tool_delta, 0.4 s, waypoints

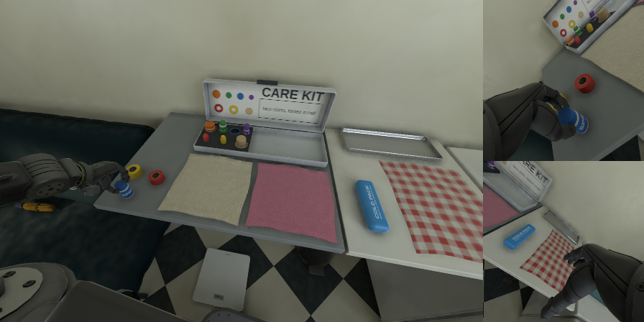R 505 293 86, 0 100 0, 28 0 96, 81, tips 13 -10 103, 18 89 104, 3 90 105, -11 90 102, -24 88 86. L -369 459 343, 1 100 7, -18 7 -98, 27, tips 13 -19 104, 20 -59 105, 5 -59 105, -8 -34 56, -18 -33 50. Base. Head 16 46. Camera 514, 0 72 70, 100 0 0

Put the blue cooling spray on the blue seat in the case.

R500500500 L500497466500500500483t501484496i499507499m500507498r500500496l501499496 B500500500 E499500
